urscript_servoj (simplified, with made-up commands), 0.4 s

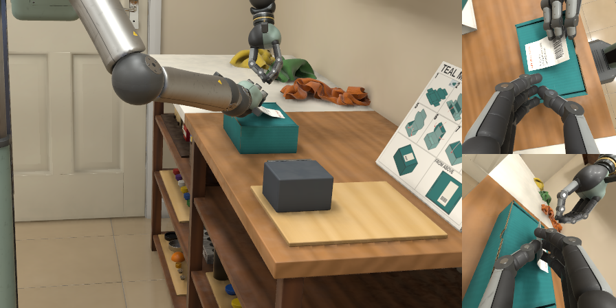R joints 23 44 -53 98 -16 11 71, 553 -28 1002, 44 87 -23, 56 -7 82, 0, tips 0 -6 145, 23 2 145, 0 9 147, -23 4 146. L joints 82 28 -90 69 -66 16 112, 629 79 1039, -2 -46 -89, -93 33 -14, 0, tips 0 6 145, 23 -4 146, 0 -8 147, -23 -4 146. Torso joints 885. Base. Camera -7 -1859 1489, 26 91 -32, 97 -25 5
right: servoj([0.3944, 0.7677, -0.9268, 1.7098, -0.2854, 0.1993, 1.2381])
right: rq_move(255)
right: set_thumb([0.000, -0.006, 0.145])
right: set_index([0.023, 0.002, 0.145])
right: set_middle([0.000, 0.009, 0.147])
right: set_ring([-0.023, 0.004, 0.146])
left: servoj([1.4350, 0.4800, -1.5775, 1.2113, -1.1587, 0.2772, 1.9557])
left: rq_move(255)
left: set_thumb([0.000, 0.006, 0.145])
left: set_index([0.023, -0.004, 0.146])
left: set_middle([0.000, -0.008, 0.147])
left: set_ring([-0.023, -0.004, 0.146])
set_torso([0.885])
set_base([0.000, 0.000, 0.0000])

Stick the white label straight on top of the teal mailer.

right: servoj([0.4044, 0.7713, -0.9313, 1.7052, -0.3020, 0.2158, 1.2374])
right: set_thumb([0.000, -0.002, 0.143])
right: set_middle([0.000, 0.002, 0.144])
right: set_ring([-0.023, 0.002, 0.145])
left: servoj([1.5287, 0.1224, -1.7841, 1.0018, -1.2561, 0.1754, 2.1066])
left: set_thumb([0.000, 0.004, 0.143])
left: set_index([0.023, -0.005, 0.146])
left: set_middle([0.000, -0.004, 0.146])
set_base([0.000, 0.000, 0.0002])
